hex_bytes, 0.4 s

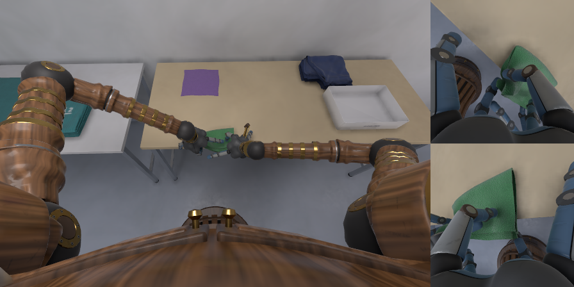R 80 878 457, -33 79 51, 44 61 -66, 37, tips 0 -28 179, 146 0 158, 0 29 179, -140 0 162. L -84 864 447, 13 95 27, -12 -26 96, 8, tips 0 14 175, 115 0 177, -1 -14 175, -123 0 175. Base. Camera 1703, 0 89 47, 100 0 0

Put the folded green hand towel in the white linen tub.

8068177BE800800800DA380082A7FF8058017FC8007DB7F5800800800800800800800800800FFF800800800800800800800800800800800800800800800
